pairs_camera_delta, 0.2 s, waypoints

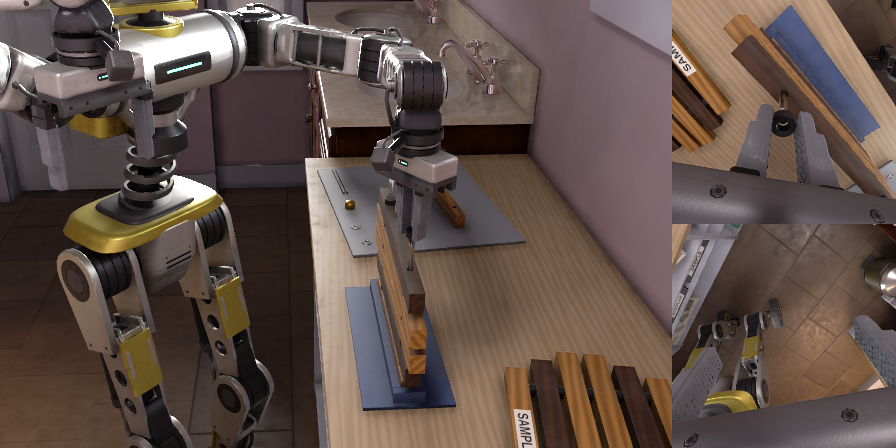R -270 -72 884, -1 89 46, -62 35 -70, 110. L 108 5 1083, -1 89 46, -64 -36 68, 19. Base. Camera 778, 1 -89 -46

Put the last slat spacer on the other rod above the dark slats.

R: position x=+0 y=+0 z=+1 | L: position x=+0 y=+9 z=+5 grip=-5 | base forward=+0 left=+0 turn_left=+0.0
